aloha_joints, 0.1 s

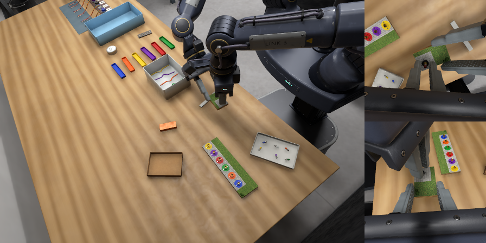R joints -8 43 8 88 35 49 79, 509 58 109, -3 78 -62, 100 3 -1, 39. L joints 4 40 39 83 -42 79 -164, 502 97 125, 0 0 -100, -45 -89 0, 14. Torso joints 418. Camera 738 479 691, -14 -54 -83, -89 43 -13
[0.078, 0.692, 0.674, 1.451, -0.726, 1.382, -2.861, 0.13, -0.137, 0.747, 0.140, 1.534, 0.610, 0.858, 1.377, 0.35, 0.418]

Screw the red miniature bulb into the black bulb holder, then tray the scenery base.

[0.076, 0.687, 0.676, 1.447, -0.722, 1.390, -2.861, 0.13, -0.137, 0.747, 0.141, 1.534, 0.610, 0.858, 1.377, 0.27, 0.418]
